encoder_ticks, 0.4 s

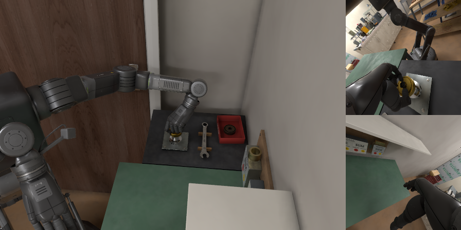R joints 117 6 -88 95 -100 91 -92, 428 82 378, 0 0 -100, 100 0 0, 96, tips 15 -12 123, 21 106 124, 4 106 125, -13 107 122, -28 104 102. L joints -46 60 56 67 98 -111 -128, 97 642 72, 0 0 -100, -7 100 0, 12, tips 19 -28 106, 18 -64 107, 7 -45 64, -10 -42 56, -22 -41 51. Torso joints 364. Base. Camera 884 71 1059, -60 42 -68, 57 82 0
3379,2117,1043,3126,910,3088,1005,96,15,-12,123,21,106,124,4,106,125,-13,107,122,-28,104,102,1524,2727,2684,2811,3158,783,596,12,19,-28,106,18,-64,107,7,-45,64,-10,-42,56,-22,-41,51,364,0,0,2048

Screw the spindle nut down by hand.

3380,2117,1044,3125,911,3089,1004,96,15,-12,123,21,106,124,4,106,125,-13,107,122,-28,104,102,1512,2538,2851,2962,3136,991,1094,15,18,-26,106,17,-68,107,7,-44,74,-10,-40,66,-21,-39,59,363,0,0,2048
